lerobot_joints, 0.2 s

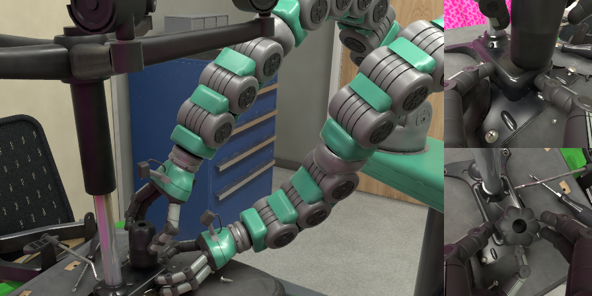R joints -8 16 -6 20 -8 8 104, 817 -66 837, 51 -3 -86, 17 -98 14, 57, tips 0 -38 145, 12 36 147, -12 37 147. L joints -44 20 27 27 -7 -22 65, 793 -45 763, 95 -14 -29, -14 -99 0, 53, tips 0 29 145, 12 -37 147, -12 -45 146. Camera 1036 697 1281, -42 -85 -33, -90 44 1
{"right_j1.pos": -8.0, "right_j2.pos": 16.4, "right_j3.pos": -6.3, "right_j4.pos": 19.6, "right_j5.pos": -8.2, "right_j6.pos": 7.8, "right_j7.pos": 104.1, "right_grip.pos": 46, "right_thumb_x.pos": 0.0, "right_thumb_y.pos": -38.1, "right_thumb_z.pos": 145.5, "right_index_x.pos": 11.5, "right_index_y.pos": 36.1, "right_index_z.pos": 146.5, "right_middle_x.pos": -11.5, "right_middle_y.pos": 36.7, "right_middle_z.pos": 146.7, "left_j1.pos": -43.5, "left_j2.pos": 19.9, "left_j3.pos": 27.2, "left_j4.pos": 26.8, "left_j5.pos": -6.6, "left_j6.pos": -22.3, "left_j7.pos": 65.1, "left_grip.pos": 42, "left_thumb_x.pos": 0.0, "left_thumb_y.pos": 28.8, "left_thumb_z.pos": 144.6, "left_index_x.pos": 11.5, "left_index_y.pos": -37.0, "left_index_z.pos": 146.6, "left_middle_x.pos": -11.5, "left_middle_y.pos": -45.3, "left_middle_z.pos": 146.4}

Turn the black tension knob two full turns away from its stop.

{"right_j1.pos": -12.1, "right_j2.pos": 16.1, "right_j3.pos": 1.4, "right_j4.pos": 20.1, "right_j5.pos": -1.8, "right_j6.pos": 6.7, "right_j7.pos": 73.7, "right_grip.pos": 45, "right_thumb_x.pos": 0.0, "right_thumb_y.pos": -37.8, "right_thumb_z.pos": 145.8, "right_index_x.pos": 11.5, "right_index_y.pos": 35.6, "right_index_z.pos": 146.8, "right_middle_x.pos": -11.5, "right_middle_y.pos": 36.4, "right_middle_z.pos": 147.0, "left_j1.pos": -43.6, "left_j2.pos": 19.9, "left_j3.pos": 27.1, "left_j4.pos": 26.7, "left_j5.pos": -6.8, "left_j6.pos": -22.2, "left_j7.pos": 65.3, "left_grip.pos": 30, "left_thumb_x.pos": 0.0, "left_thumb_y.pos": 26.3, "left_thumb_z.pos": 143.8, "left_index_x.pos": 11.5, "left_index_y.pos": -31.2, "left_index_z.pos": 146.3, "left_middle_x.pos": -11.5, "left_middle_y.pos": -38.6, "left_middle_z.pos": 146.4}
